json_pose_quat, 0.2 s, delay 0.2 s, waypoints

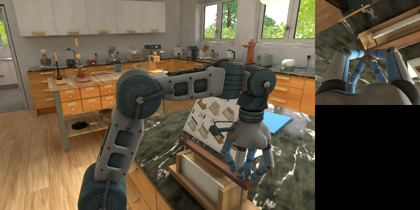R 2 -517 178, 0 0 -100, 35 -94 0, 34, tips 0 -26 158, 26 0 157, 0 27 158, -26 0 157. Base. Camera -320 -61 553, 83 -46 -32, -50 -87 -3
{"arm": {"position": [0.002, -0.517, 0.178], "rotation": [0.000, -0.984, -0.178, 0.001], "gripper": 0.034, "thumb": [0.000, -0.026, 0.158], "index": [0.026, 0.000, 0.157], "middle": [0.000, 0.027, 0.158], "ring": [-0.026, 0.000, 0.157]}, "base": [0.000, 0.000, 0.000]}

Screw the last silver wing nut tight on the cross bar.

{"arm": {"position": [0.002, -0.515, 0.222], "rotation": [-0.067, -0.978, -0.193, 0.041], "gripper": 0.041, "thumb": [0.000, -0.032, 0.158], "index": [0.032, 0.000, 0.157], "middle": [0.000, 0.032, 0.158], "ring": [-0.032, 0.000, 0.157]}}
